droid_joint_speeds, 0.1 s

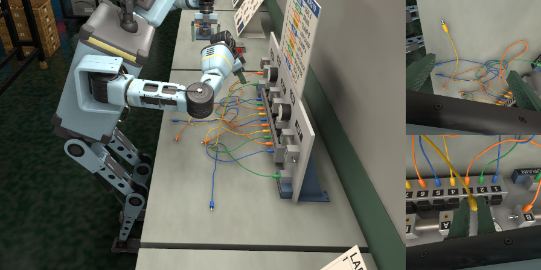R joints 112 16 -70 96 60 -95 61, 571 -8 201, 49 12 -87, -23 97 0, 13. L joints 128 74 -79 112 118 -97 -47, 412 330 241, -1 -34 -94, 100 -2 -1, 110. Torso joints 413. Base. Camera 387 -1339 912, 1 80 -60, 100 0 2

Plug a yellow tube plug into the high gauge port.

[0.04, -0.36, -0.07, -0.80, -0.20, 0.05, 0.09, 1.00, 0.00, 0.01, 0.00, 0.00, 0.00, 0.00, -0.01, 0.00, 0.000, 0.000, 0.000, 0.00]
